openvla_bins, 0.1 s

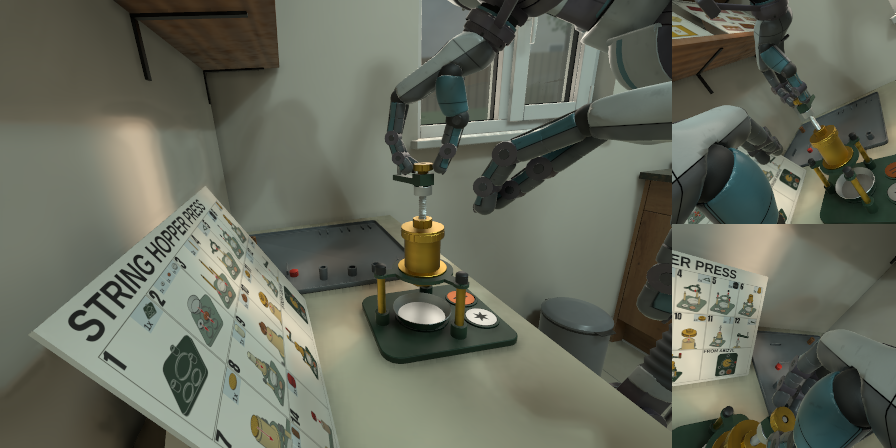R 135 -96 460, 7 95 31, -84 -11 53, 26, tips 21 35 153, 33 82 154, 9 81 155. L 205 14 267, -21 76 61, 57 60 -56, 119, tips 21 14 152, 30 -130 154, 6 -130 154. Base. Camera 344, -7 -95 -30

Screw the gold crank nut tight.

128 128 128 125 98 118 59 128 128 128 128 128 128 128 128 128 128 128 128 128 128 128 255 128 128 128 128 128 128 128 128 128 128 128 128
